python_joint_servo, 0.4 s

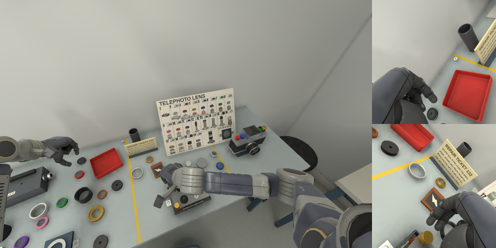R joints 32 47 -103 109 18 -69 50, 382 28 83, 0 -1 -100, 83 56 -1, 31, tips 15 24 124, 24 70 125, 6 70 125, -10 40 66, -21 39 59. L joints 77 47 -58 96 54 -82 -13, 482 399 192, 0 0 -100, -99 17 0, 21, tips 15 -22 125, 15 -72 126, 6 -44 74, -10 -40 66, -21 -39 60. Torso joints 689. Base. Camera 114 -7 702, 70 -8 -71, -11 -99 0
right.servo_j([0.558, 0.820, -1.793, 1.899, 0.311, -1.210, 0.880])
right.gripper.move(0.031)
right.move_thumb(0.015, 0.024, 0.124)
right.move_index(0.024, 0.070, 0.125)
right.move_middle(0.006, 0.070, 0.125)
right.move_ring(-0.010, 0.040, 0.066)
right.move_little(-0.021, 0.039, 0.059)
left.servo_j([1.343, 0.826, -1.005, 1.682, 0.939, -1.427, -0.232])
left.gripper.move(0.021)
left.move_thumb(0.015, -0.022, 0.125)
left.move_index(0.015, -0.072, 0.126)
left.move_middle(0.006, -0.044, 0.074)
left.move_ring(-0.010, -0.040, 0.066)
left.move_little(-0.021, -0.039, 0.060)
torso.move(0.689)
base.move(0.000, 0.000, 0.000)

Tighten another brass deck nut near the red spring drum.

right.servo_j([0.601, 1.076, -1.847, 1.847, 0.803, -0.853, 0.350])
right.move_index(0.024, 0.069, 0.125)
right.move_middle(0.006, 0.071, 0.125)
right.move_little(-0.022, 0.039, 0.060)
left.servo_j([1.345, 0.826, -1.005, 1.684, 0.940, -1.429, -0.232])
left.move_thumb(0.015, -0.022, 0.124)
left.move_middle(0.006, -0.043, 0.074)
